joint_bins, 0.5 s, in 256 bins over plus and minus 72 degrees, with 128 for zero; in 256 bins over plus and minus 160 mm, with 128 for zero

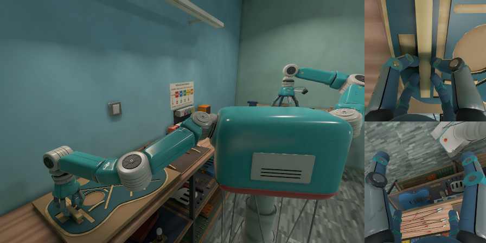R joints 104 64 -63 110 -61 103 164, 371 -196 346, 0 0 -100, 0 100 0, 126, tips 0 -73 123, 72 0 123, 0 72 123, -72 0 123. L joints -62 42 73 70 -109 95 -60, -206 756 65, -1 0 -100, 95 33 -1, 26, tips 0 19 124, 21 0 124, 0 -21 123, -20 0 123. Torso joints 465. Base. Camera -662 253 556, 95 14 -28, 14 -99 -2

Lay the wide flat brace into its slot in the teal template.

128 128 128 128 128 128 128 255 128 128 128 128 128 128 128 128 128 128 128 128 129 128 126 127 127 127 128 22 128 129 128 128 129 128 129 128 128 128 129 128 128 128 128 128
